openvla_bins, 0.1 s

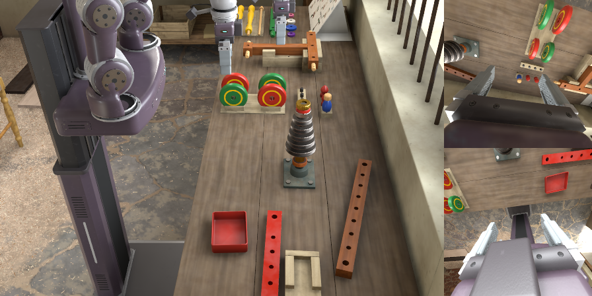R 12 -239 1362, 4 79 61, -4 61 -79, 94. L 192 -379 1650, 4 79 61, 4 -61 79, 94. Base. Camera 1869, -5 -79 -61

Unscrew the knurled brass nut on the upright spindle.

128 128 128 128 128 128 255 128 128 128 128 128 128 255 135 142 125
